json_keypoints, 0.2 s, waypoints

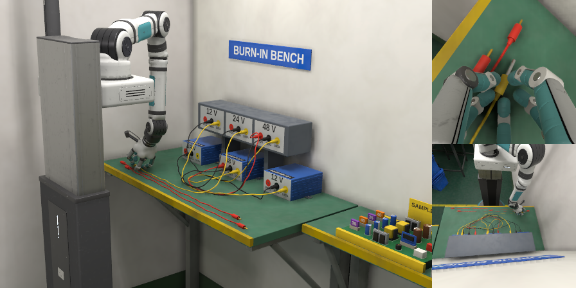R 365 352 24, 2 64 -77, 94 -27 -20, 26, tips 0 -21 147, 21 -7 147, 12 17 147, -12 17 146, -20 -6 147. Base. Camera -895 -1759 752, 60 76 -25, 78 -62 1
{"arm": {"points": [362.3, 275.2, 116.5, 343.2, 358.1, 28.9, 386.0, 345.9, 19.8], "thumb": [0.0, -20.9, 146.9], "index": [20.7, -6.9, 146.9], "middle": [12.3, 16.8, 146.8], "ring": [-12.2, 16.6, 146.4], "little": [-19.7, -6.3, 146.8]}, "base": [0.0, 0.0, 0.000]}

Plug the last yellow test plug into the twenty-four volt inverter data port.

{"arm": {"points": [362.1, 274.0, 112.4, 347.9, 355.6, 23.8, 381.3, 346.0, 16.7], "thumb": [0.0, -14.9, 146.9], "index": [14.7, -4.9, 146.9], "middle": [9.2, 12.7, 146.8], "ring": [-9.2, 12.6, 146.4], "little": [-14.8, -5.1, 146.8]}, "base": [0.0, 0.1, 0.000]}
